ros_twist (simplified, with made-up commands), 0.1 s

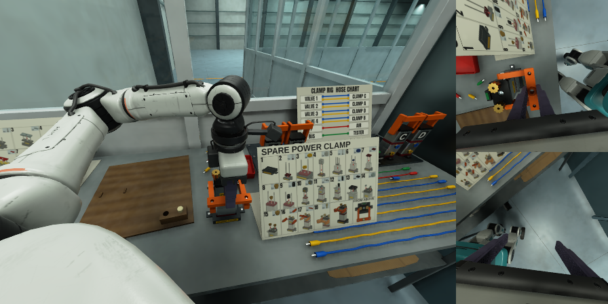R 259 -310 327, 0 0 -100, 0 -100 0, 128. L 359 206 197, 0 -1 -100, -72 -69 0, 24. Base. Head 36 36. Camera 141 51 540, 65 48 -59, 59 -81 0

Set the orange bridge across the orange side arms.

right_twist: {linear: {x: 0.000, y: 0.000, z: 0.000}, angular: {x: 0.00, y: 0.00, z: 0.00}}
right_gripper: {position: 0.128}
left_twist: {linear: {x: 0.000, y: 0.001, z: -0.027}, angular: {x: 0.00, y: 0.00, z: 0.00}}
left_gripper: {position: 0.000}
cmd_vel: {linear: {x: 0.000, y: 0.000}, angular: {z: 0.00}}
head: {pan: 0.00, tilt: 0.00}
